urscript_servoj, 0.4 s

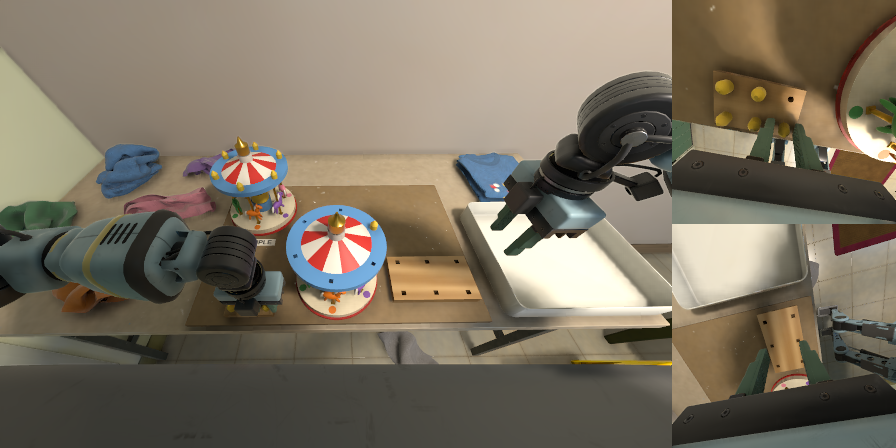R joints 136 65 -105 124 -80 89 -33, 403 -299 213, 0 0 -100, -100 -1 0, 43. L joints 96 44 -95 130 70 -85 -92, 341 155 39, -1 -1 -100, 0 -100 1, 26. Torso joints 431. Base. Head 0 51. Camera 176 0 534, 62 0 -78, 0 -100 0
servoj([2.3701, 1.1368, -1.8274, 2.1608, -1.3885, 1.5621, -0.5802]) # right
rq_move(156) # right
servoj([1.6802, 0.7638, -1.6587, 2.2750, 1.2134, -1.4814, -1.6090]) # left
rq_move(194) # left
set_torso([0.431])
set_base([0.000, 0.000, 0.0000])
set_head([-0.0004, 0.8984])

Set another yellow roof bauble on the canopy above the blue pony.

servoj([1.6786, 0.7629, -1.6602, 2.2740, 1.2097, -1.4804, -1.6081]) # left
rq_move(251) # left
